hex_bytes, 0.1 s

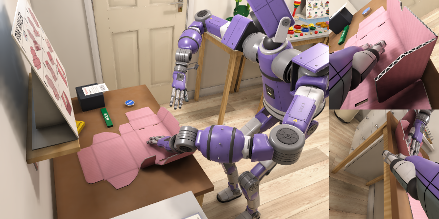R 69 713 1061, -27 96 -4, 1 -4 -100, 29, tips 55 104 75, 27 143 97, 5 153 102, -18 145 97. L 32 756 706, -4 100 1, 58 3 -81, 32, tips 56 -104 74, 27 -145 95, 4 -157 97, -18 -145 97. Base. Camera 1538, 1 59 81, 100 -2 0

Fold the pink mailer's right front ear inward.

7FD801805800800800B25800800800800800800800800800800800800800800800800800800D3680080080080080080080481180E800800800800800800
